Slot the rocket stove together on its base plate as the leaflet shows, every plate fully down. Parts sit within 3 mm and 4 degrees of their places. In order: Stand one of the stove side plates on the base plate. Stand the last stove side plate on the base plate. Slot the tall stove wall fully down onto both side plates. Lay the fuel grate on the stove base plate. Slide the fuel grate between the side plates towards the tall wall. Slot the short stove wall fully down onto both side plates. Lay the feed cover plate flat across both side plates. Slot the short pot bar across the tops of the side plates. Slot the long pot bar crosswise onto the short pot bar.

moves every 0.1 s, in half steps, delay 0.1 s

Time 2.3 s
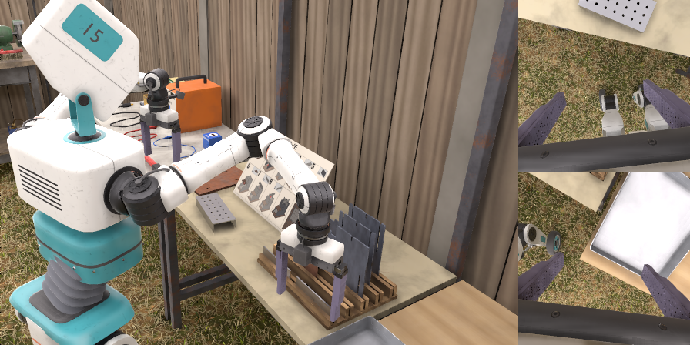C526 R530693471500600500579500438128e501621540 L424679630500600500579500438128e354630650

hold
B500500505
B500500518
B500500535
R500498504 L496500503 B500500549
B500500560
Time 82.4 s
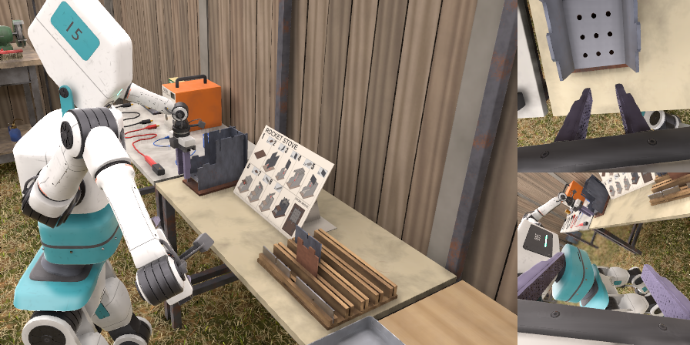C526 R456658471489542590546583467128e426589461 L430728701501600500563500423030e360631690

L507468443499468502500
L509472440500466500500
L507476443500468500500
L506484454497472501500
L506488465497478501500
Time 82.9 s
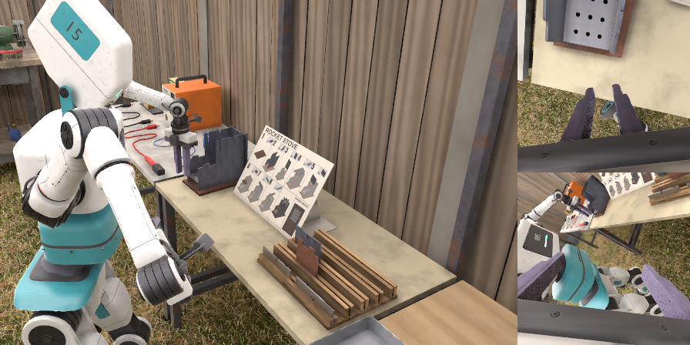C526 R455658471489542590546583467128e426589461 L431720687500600501584500445030e360629689

L505494480
L501498494
hold
hold
hold
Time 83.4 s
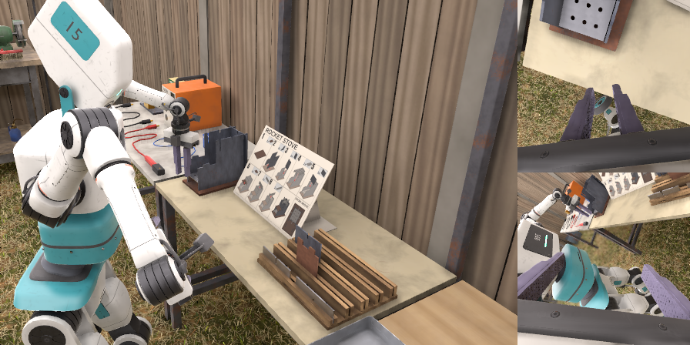C526 R456658471489542590546583467128e426589461 L432719684500600500587500451030e360629689

hold
B504500496
B516500485
L503502499500498500500 B531499471
L508502497 B544498459
R504502497 B553498451
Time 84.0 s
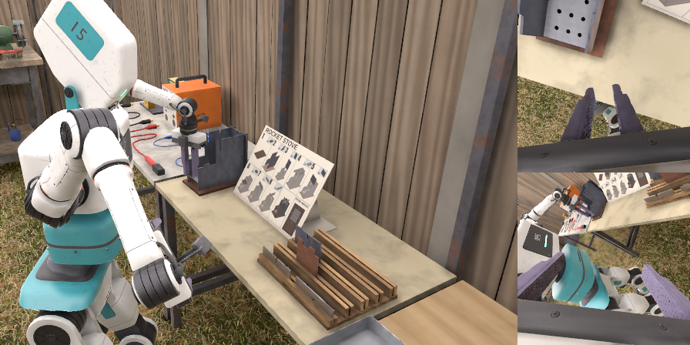C526 R459658466495542591544583465128e430589457 L449719680501600500585499447030e383629690

B555498448
L500500500500502500500 B551498452
B541498461
B528499473
B512499488
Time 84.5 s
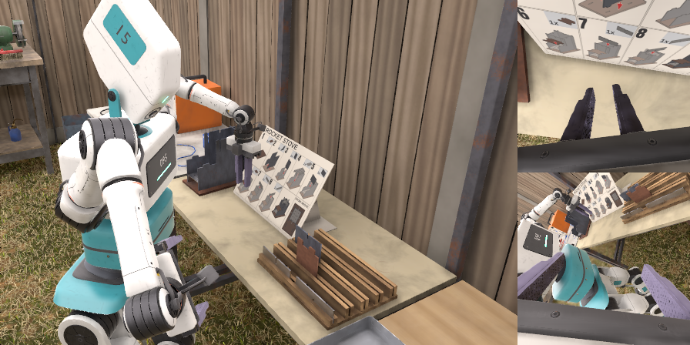C526 R469658450510542590537583458128e438589447 L496719662500600500573500432030e430630685

R498498504 L496500505
hold
hold
L501500498
hold
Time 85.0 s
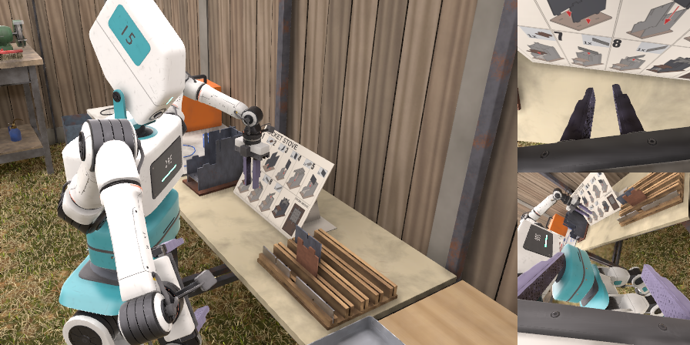C526 R469658449511542590537583457128e438589447 L498719662500600500573500431030e429629684

L500500500500498500500
L500500500
hold
hold
L513498477500490500500
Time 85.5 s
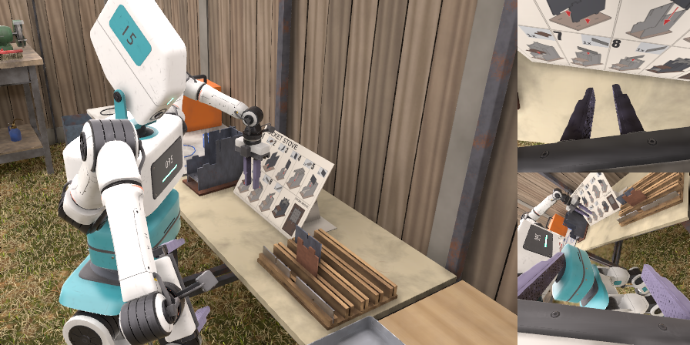C526 R469658449511542590537583457128e438589447 L498719661500600500573500432030e430629684

L526496455500478500500
L534494437500470500500
L540492426500466500500
L544492421500464500500
L544492421500464500500
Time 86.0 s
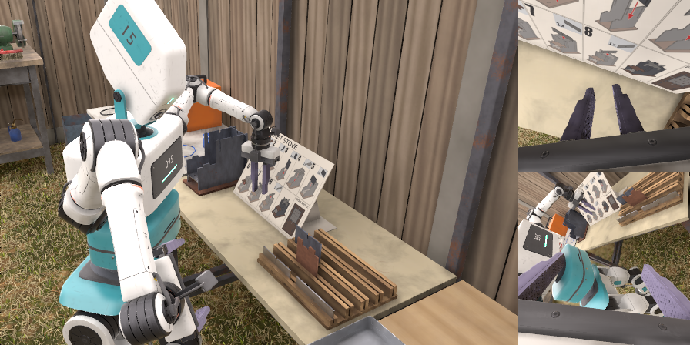C526 R469658449511542590537583457128e438589447 L507717644500600500589500455030e445638685

L544492421500464500500
L544492421498462499500
L543492423498462499500
L543492423500464500500
L544492421500464500500
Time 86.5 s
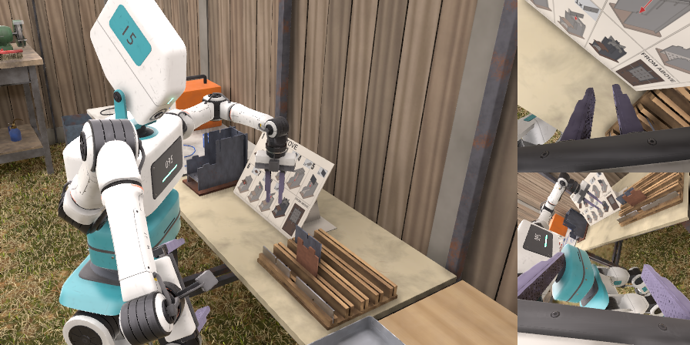C526 R469658449511542590537583457128e438589447 L520715623500600500599500488030e468653678

L544492421500462500500e578534448
L544492421500462500500e572524446
L544492421501464498500
L544494421501464498500
L543492423498464499500
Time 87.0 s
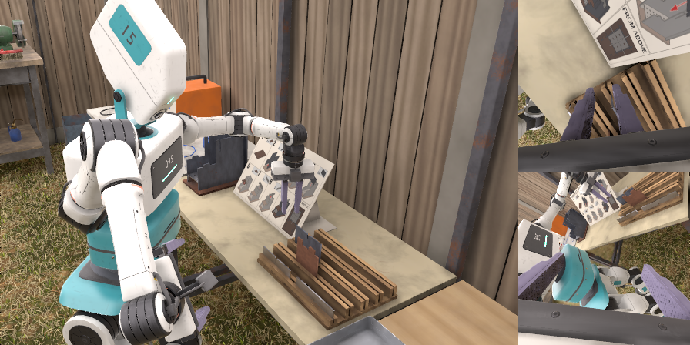C526 R469658449511542590537583457128e438589447 L532713601500600501597500523030e489660661

L541492422498464499500
L540494424501464498500e550496431
L535494435501470498500e540484444
L528494449498476499500e528488456
L516496472498486499500
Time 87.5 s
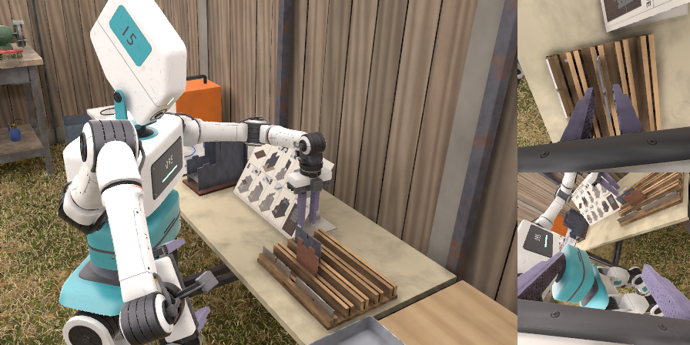C526 R469658449511542590537583457128e438589447 L542711583499600500586500551030e502659644

hold
hold
hold
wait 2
L499502502
hold
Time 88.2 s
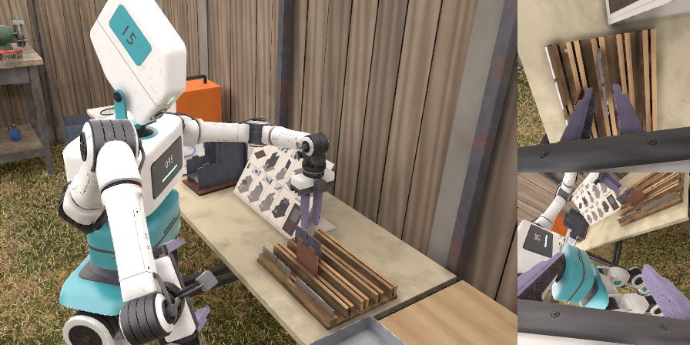C526 R469658449511542590537583457128e438589447 L543711582500600500585500552030e502659643

hold
hold
L500526500
L500554500
L499568502
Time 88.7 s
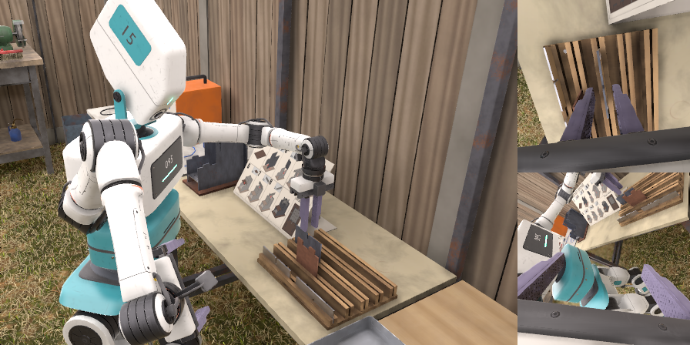C526 R469658449511542590537583457128e438589447 L543717582500600500585500552030e501662643

L498568499500500500470
L498556499
L500538500
L500518500
L500506500
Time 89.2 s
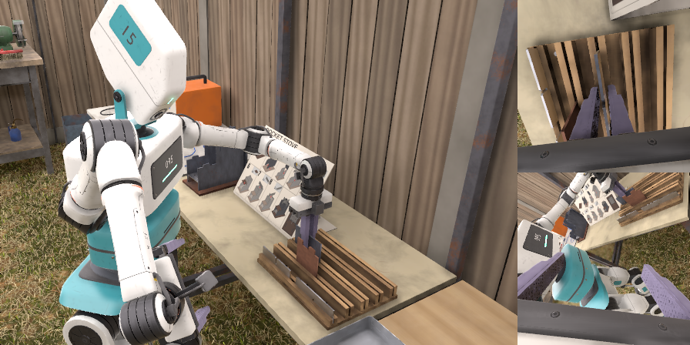C526 R469658449511542590537583457128e438589447 L542730582500600500585500552004e500667644

hold
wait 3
L500480500
L500456500
L501434498
L499424502
